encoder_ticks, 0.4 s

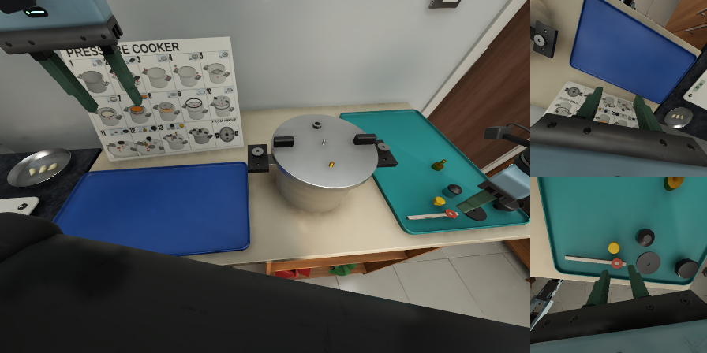R joints 118 74 -91 110 -89 92 0, 448 -410 66, 1 0 -100, 58 -82 1, 33. L joints 143 59 -84 112 116 -112 -94, 397 297 271, 0 0 -100, -46 89 0, 56. Torso joints 423. Base. Camera 178 13 422, 59 11 -80, 18 -98 0
3394,2889,1016,3295,1038,3093,2054,33,3679,2722,1095,3323,3373,772,980,56,423,0,0,2048

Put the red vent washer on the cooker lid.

3353,2895,1003,3308,1006,3042,2062,32,3679,2722,1095,3324,3373,772,980,56,423,0,0,2048
